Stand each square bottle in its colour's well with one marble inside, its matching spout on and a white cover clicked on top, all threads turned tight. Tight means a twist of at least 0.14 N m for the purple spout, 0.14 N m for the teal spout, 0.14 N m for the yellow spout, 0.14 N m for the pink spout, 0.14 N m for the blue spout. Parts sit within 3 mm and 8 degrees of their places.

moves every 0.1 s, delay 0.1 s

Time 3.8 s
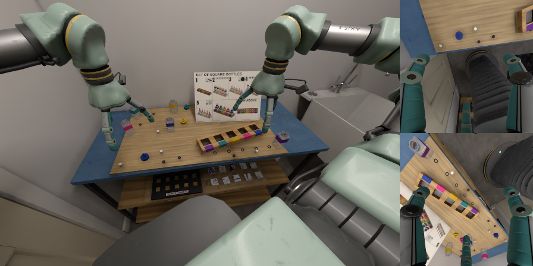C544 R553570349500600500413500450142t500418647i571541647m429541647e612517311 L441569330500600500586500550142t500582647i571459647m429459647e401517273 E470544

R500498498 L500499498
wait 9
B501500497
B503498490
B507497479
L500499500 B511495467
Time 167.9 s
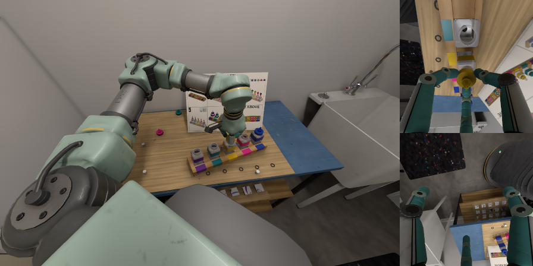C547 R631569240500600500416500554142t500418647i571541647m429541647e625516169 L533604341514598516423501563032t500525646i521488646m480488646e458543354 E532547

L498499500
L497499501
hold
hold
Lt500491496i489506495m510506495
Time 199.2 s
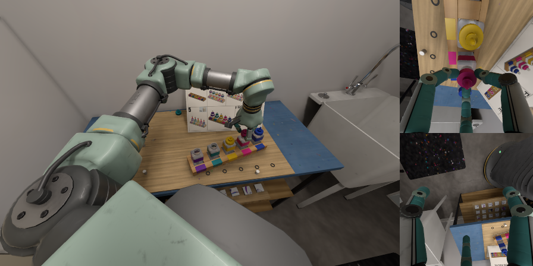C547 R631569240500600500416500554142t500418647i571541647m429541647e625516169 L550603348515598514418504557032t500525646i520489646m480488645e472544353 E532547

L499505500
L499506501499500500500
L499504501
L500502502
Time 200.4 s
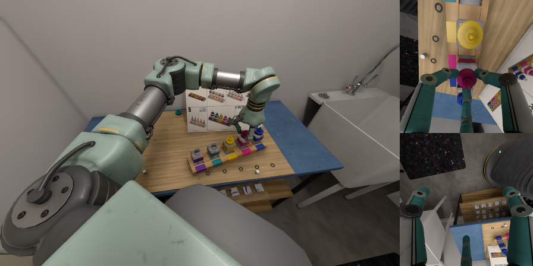C547 R631569240500600500416500554142t500418647i571541647m429541647e625516169 L551607349502600502418501557032t500525646i520488646m479488645e480545351 E532547

hold
hold
hold
L498501500i486510493m515508494
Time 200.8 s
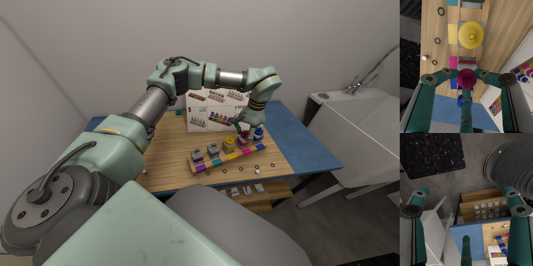C547 R631569240500600500416500554142t500418647i571541647m429541647e625516170 L551608349500600500418500557032t500525645i520488645m479488645e480545351 E532547

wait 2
L498501500500505500500t500485494i481512489m519510490
L498501500500522500500t500481492i476515485m524513487
L498500500500540500500m524513486
L498500500500553500500
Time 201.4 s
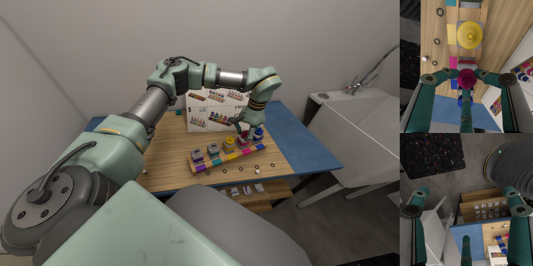C547 R631569240500600500416500554142t500418647i571541647m429541647e625516170 L551608349500600500424500565031t500525645i520489645m480488645e480544351 E532547

L498500499500560500500
L498500499500562500500
L499500499500562500500t500481492
L499500499500562500500
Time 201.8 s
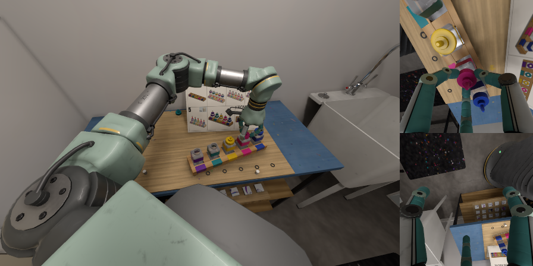C547 R631569240500600500416500554142t500418647i571541647m429541647e625516170 L551608349500600500468500595031t500525645i520489645m480488645e481542351 E532547

L499499499500562499500
L498500500500562499500
L498500500499562499500
L498500500500562500500
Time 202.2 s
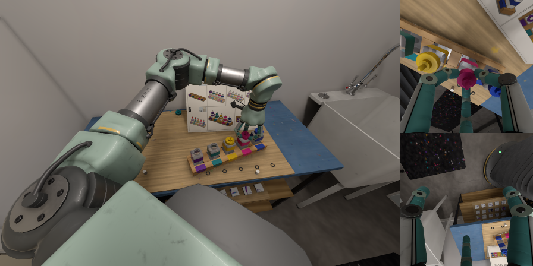C547 R631569240500600500416500554142t500418647i571541647m429541647e625516169 L551608349500600500540500592031t500525645i520489645m480488645e481538350 E532547

L499499499500563500500
L499499499500563500500
L499500499500563500500
L499500500500562500500i475513485m523515487
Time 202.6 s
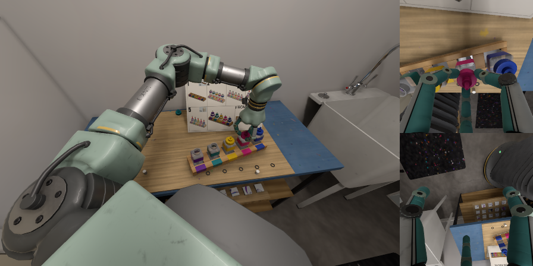C547 R631569240500600500416500554142t500418647i571541647m429541647e625516169 L551608349500600500588500547031t500525645i520489645m480488645e481536349 E532547

L498499500500562500500
L498499499500562500500
L498500499500562500500
L499500499500562500500i477516485m525512486
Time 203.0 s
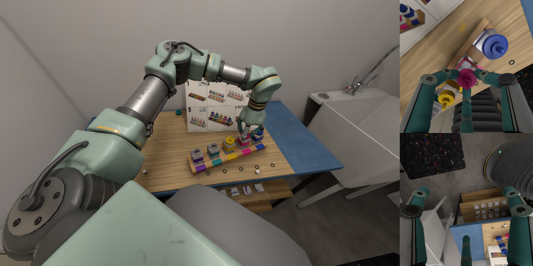C547 R631569240500600500416500554142t500418647i571541647m429541647e625516169 L551608349500600500599500483031t500525645i519487645m479490645e482534349 E532547

L499500499499562500500
L499500500500562500500
L499499500500562500500
L499499500500562499500
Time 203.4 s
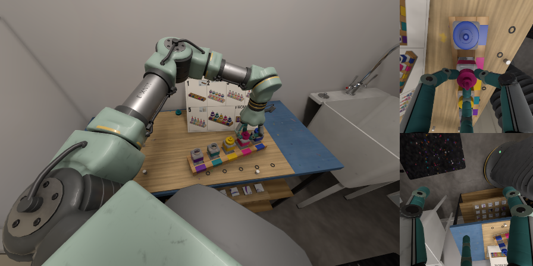C547 R631569240500600500416500554142t500418647i571541647m429541647e625516169 L551608349500600500567500426031t500525646i519488645m479489645e482532348 E532547

L499500499500562499500
L498500499500562499500
L498500499500562500500
L498500500500562500500
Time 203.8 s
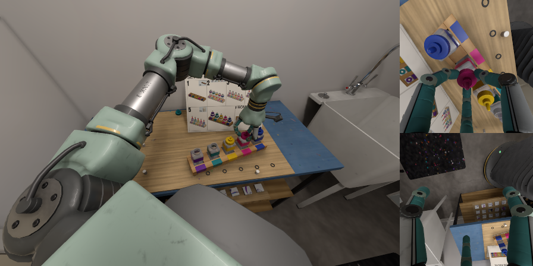C547 R631569240500600500416500554142t500418647i571541647m429541647e625516169 L551608349500600500516500401031t500525646i519488645m479489645e482531348 E532547

L499499500500550500500i477517486m525511487
hold
hold
L498499499500505500500
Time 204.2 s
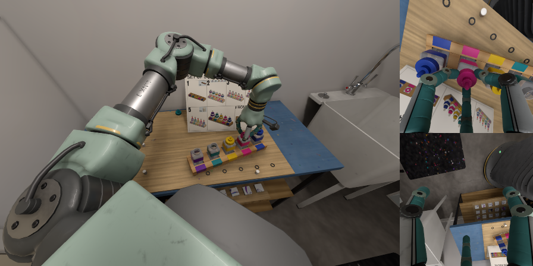C547 R631569240500600500416500554142t500418647i571541647m429541647e625516169 L551608349500600500460500408031t500525646i520489645m480488645e483530348 E532547

hold
Li475514485m523514487
hold
Lt500483493i477512487m520513489
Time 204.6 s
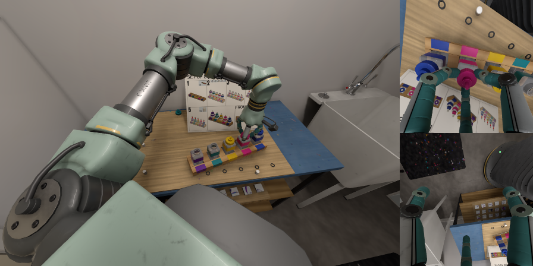C547 R631569240500600500416500554142t500418647i571541647m429541647e625516169 L551608349500600500456500410031t500525646i521490645m481487645e483530348 E532547

Lt500492497i489506495m510506496
Lt500501500i500500501m500499500
Lt500502500i501499500m499499500
Lt500503500i502499500m498499500
hold
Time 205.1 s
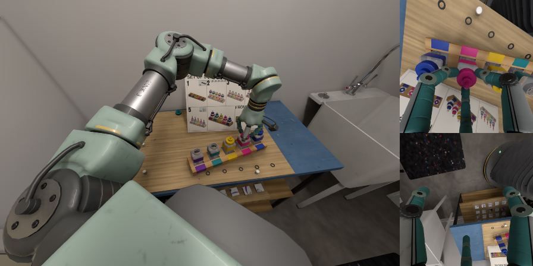C547 R631569240500600500416500554142t500418647i571541647m429541647e625516169 L551608349500600500456500410036t500528646i523489646m479486645e483530348 E532547

L499499500500499500500t500501500
L499499500500483500500t500499500
L499499500500459500500
L499499499500438500500
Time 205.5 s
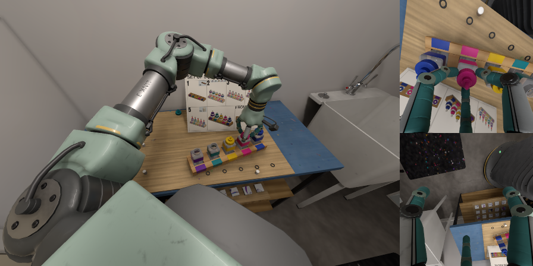C547 R631569240500600500416500554142t500418647i571541647m429541647e625516169 L551608349500600500469500405037t500528646i524489646m479486646e483530348 E532547

L499499500500426500500
L499498500500421500500
L499498500500420500500
L498498499500419500500
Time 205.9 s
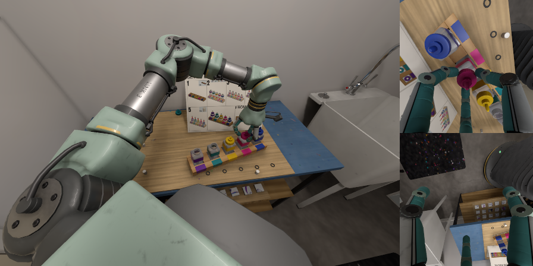C547 R631569240500600500416500554142t500418647i571541647m429541647e625516169 L551608349500600499547500412037t500527646i524489646m479486646e482532348 E532547

L498498499500419500500
L498498499501419500500
L499498500501419501500
L498499499500419501500
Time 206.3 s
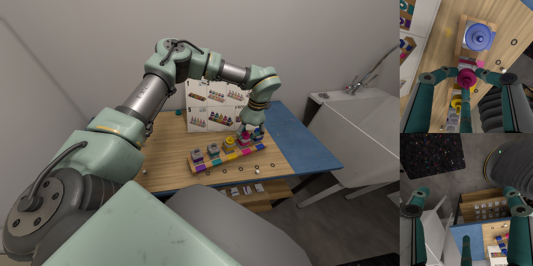C547 R631569240500600500416500554142t500418647i571541647m429541647e625516169 L551608349500600500598500478037t500527646i524489646m479486646e482533349 E532547

L499499500500419500500
L499499499500419500500
L498498500500419500500
L498498499500419500500
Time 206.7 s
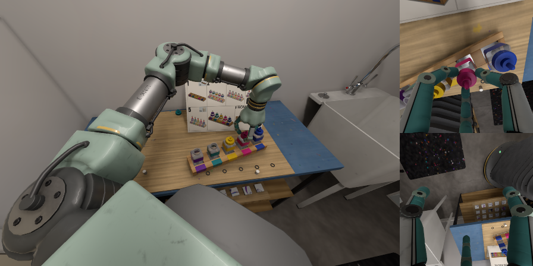C547 R631569240500600500416500554142t500418647i571541647m429541647e625516169 L551608349500600500580500560037t500527646i524489646m479486646e481536350 E532547

L498498500500419501500
L499499499500419501500
L499498500500419501500
L499498499500419500500
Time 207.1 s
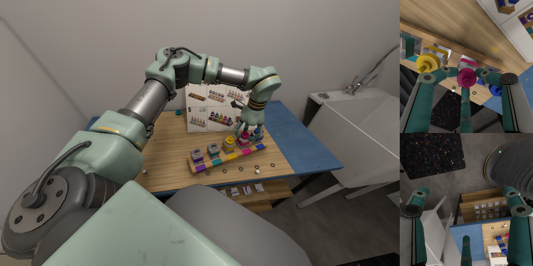C547 R631569240500600500416500554142t500418647i571541647m429541647e625516169 L551608349500600499517501599037t500527646i524489646m479486646e481538350 E532547

L498498500500419500500
L498498499500419500500
L498498500500420501500
L499499499500437501500
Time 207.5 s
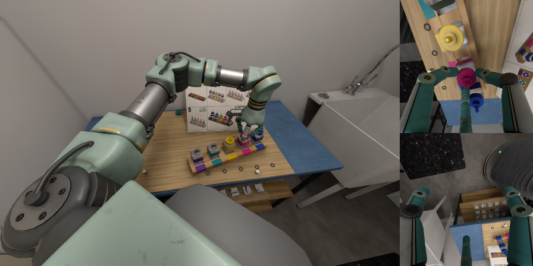C547 R631569240500600500416500554142t500418647i571541647m429541647e625516169 L551607349500600499428500570037t500527646i524489646m479486646e480542351 E532547

L499499500500460500500
hold
hold
hold
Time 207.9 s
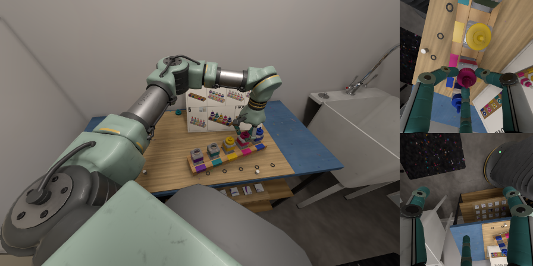C547 R631569240500600500416500554142t500418647i571541647m429541647e625516169 L551607349500600499409500541037t500527646i524489646m479486646e480544351 E532547

hold
hold
Lt500500501i499498501m499501501
Lt500497501i496500501m501503501
L499500499t500496501
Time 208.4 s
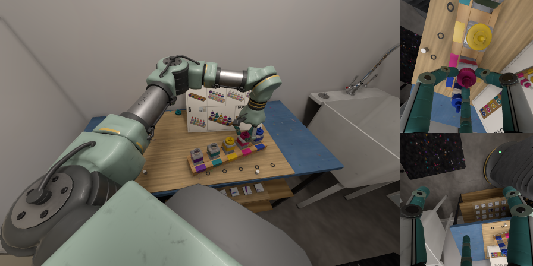C547 R631569240500600500416500554142t500418647i571541647m429541647e625516169 L551607349500600499409500541037t500527647i523487647m478486646e480544351 E532547

L499500499500501500500t500494498i492503497m506505497
L499501499500502500500t500487494i484509492m516510492
L498501499500504500500t500483492i479512488m521512488
L498501499500506500500t500485493i482511490m519511490
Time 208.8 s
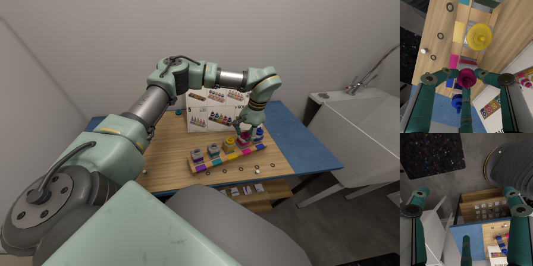C547 R631569240500600500416500554142t500418647i571541647m429541647e625516169 L551608349500600499409500542032t500525646i520488646m479488646e480544351 E532547

L498501499500519500500t500485493i481512490m520512490
L498501500500534500500t500483493i480513489m521513489
L499501500500549500500t500483492i479513488m522513488
L499500500500556500500t500482492
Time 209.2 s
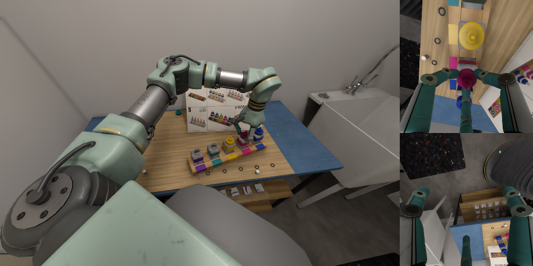C547 R631569240500600500416500554142t500418647i571541647m429541647e625516170 L551608349500600499425500566031t500524646i520488646m480488645e481543351 E532547

L499500500500559499500
L499500500500560499500i479514488
L498500499500560499500
L498500499500561500500
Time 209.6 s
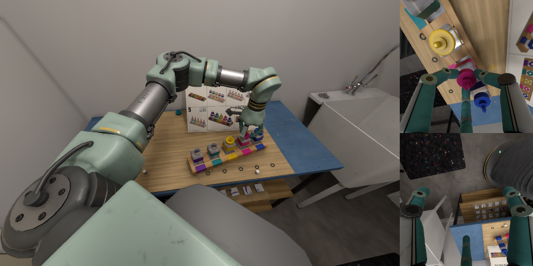C547 R631569240500600500416500554142t500418647i571541647m429541647e625516170 L551608349500600500470500595031t500524646i520488645m480488645e481541350 E532547

L499499499500561500500
L499499500500561500500
L499500500500560499500
L499500500500560499500
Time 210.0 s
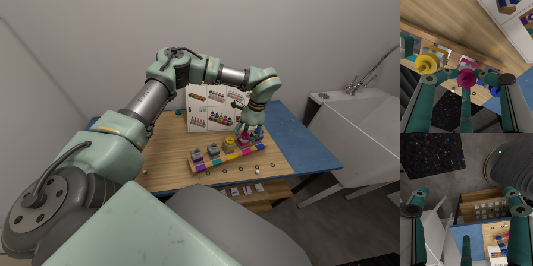C547 R631569240500600500416500554142t500418647i571541647m429541647e625516169 L551608349500600500534500594031t500524646i520488646m480488645e481538350 E532547

L498499499500560499500
L498499499500560500500
L499499499500560500500
L499500500500560500500
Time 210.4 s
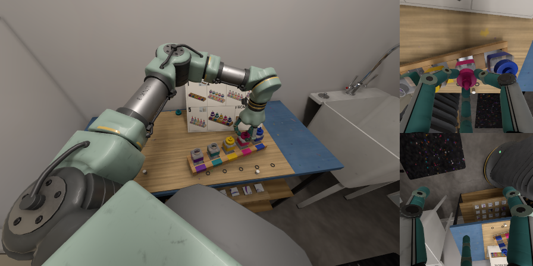C547 R631569240500600500416500554142t500418647i571541647m429541647e625516169 L551608349500600500588500548031t500524646i520488646m480488645e482535349 E532547

L499500500500560499500
L499500500500560499500
L498499499499561500500
L499499499499561500500
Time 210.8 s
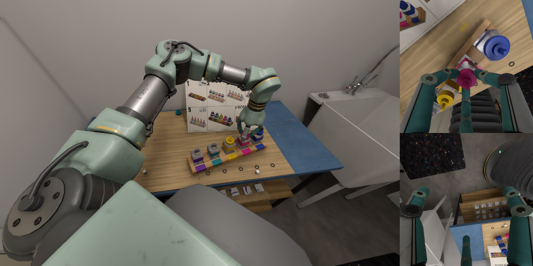C547 R631569240500600500416500554142t500418647i571541647m429541647e625516169 L551608349500600500599500486031t500524646i520488645m480488645e482534349 E532547

L499500499500561500500
L499500499500560499500
L499500499500560499500
L498499499500560499500
